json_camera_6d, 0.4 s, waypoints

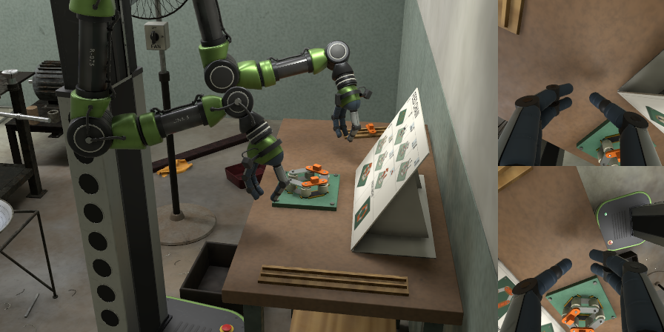R 41 67 1501, 3 90 44, -86 -20 46, 26, tips 0 -22 145, 12 21 146, -12 21 146. L 293 -96 1850, 2 90 43, 42 38 -82, 24, tips 0 21 146, 12 -20 146, -12 -20 146. Base. Camera 820, -3 -90 -44
{"right": {"position": [0.041, 0.067, 1.501], "rotation": [-0.505, 0.395, -0.768, -0.863, -0.204, 0.463], "gripper": 0.026, "thumb": [0.000, -0.022, 0.145], "index": [0.012, 0.021, 0.146], "middle": [-0.012, 0.021, 0.146]}, "left": {"position": [0.293, -0.096, 1.850], "rotation": [0.907, -0.197, 0.372, 0.420, 0.383, -0.823], "gripper": 0.024, "thumb": [0.000, 0.021, 0.146], "index": [0.012, -0.020, 0.146], "middle": [-0.012, -0.020, 0.146]}, "base": [0.000, 0.000, 0.000]}

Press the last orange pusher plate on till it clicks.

{"right": {"position": [0.043, 0.067, 1.501], "rotation": [-0.505, 0.394, -0.768, -0.863, -0.204, 0.463], "gripper": 0.025, "thumb": [0.000, -0.022, 0.146], "index": [0.012, 0.021, 0.146], "middle": [-0.012, 0.021, 0.147]}, "left": {"position": [0.343, -0.123, 1.926], "rotation": [0.510, -0.387, 0.768, 0.860, 0.202, -0.469], "gripper": 0.024, "thumb": [0.000, 0.022, 0.146], "index": [0.012, -0.020, 0.146], "middle": [-0.012, -0.020, 0.146]}, "base": [0.000, 0.000, 0.000]}
